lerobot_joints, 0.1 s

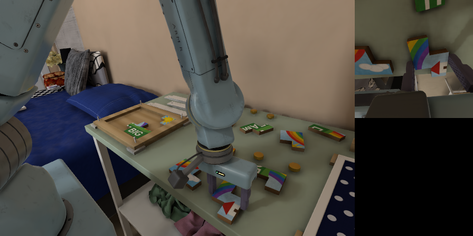R joints 33 34 3 133 -11 15 -34, 374 -191 20, 0 0 -100, 11 -99 0, 58. Torso joints 472. Base. Camera 119 -381 341, 60 67 -42, 71 -70 -10
{"j1.pos": 33.3, "j2.pos": 33.7, "j3.pos": 2.6, "j4.pos": 133.1, "j5.pos": -11.0, "j6.pos": 15.4, "j7.pos": -34.4, "grip.pos": 81, "t1.pos": 471.6, "forward.pos": 0.0, "left.pos": 0.0, "turn_left.pos": 0.0}

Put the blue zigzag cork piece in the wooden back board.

{"j1.pos": 33.6, "j2.pos": 32.5, "j3.pos": 2.9, "j4.pos": 133.2, "j5.pos": -11.2, "j6.pos": 16.8, "j7.pos": -34.9, "grip.pos": 70, "t1.pos": 471.7, "forward.pos": -0.1, "left.pos": 0.0, "turn_left.pos": 0.0}
